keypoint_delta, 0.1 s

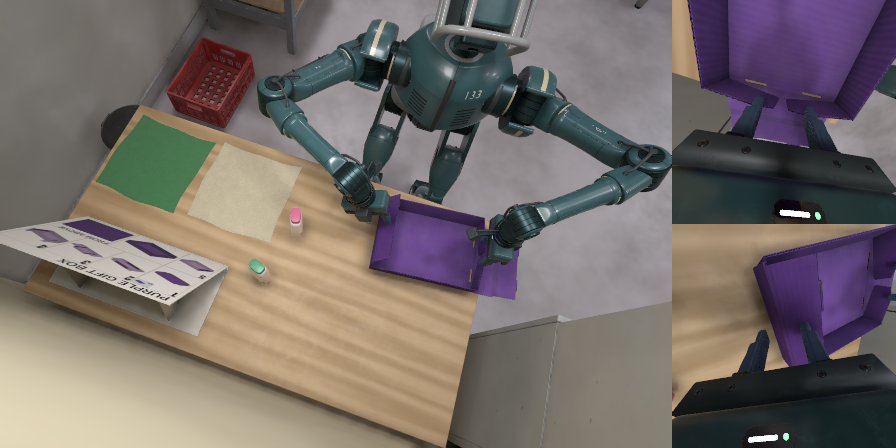R 163 968 374, 42 90 -10, 88 -43 -20, 44. L 451 991 297, -1 100 -2, 22 2 98, 56. Base. Camera 1883, 5 94 35, 100 -5 0

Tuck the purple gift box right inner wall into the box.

R510508494496502502504498500 L500510498502500506499501498 B500500500
